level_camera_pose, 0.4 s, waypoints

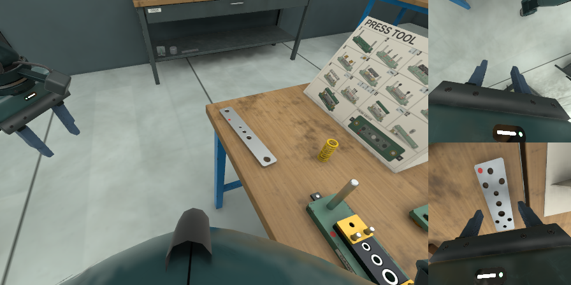R 773 431 103, 0 100 0, 96 1 28, 76. L -302 285 266, 0 100 0, -38 0 -92, 52. Base. Head -5 48. Camera 1326, 0 74 67, 100 0 0
R693608276500600500596501528076 L424571317500600500462500408052 B500500500 E500500

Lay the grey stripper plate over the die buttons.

R693608276500600500596500528076 L425571317
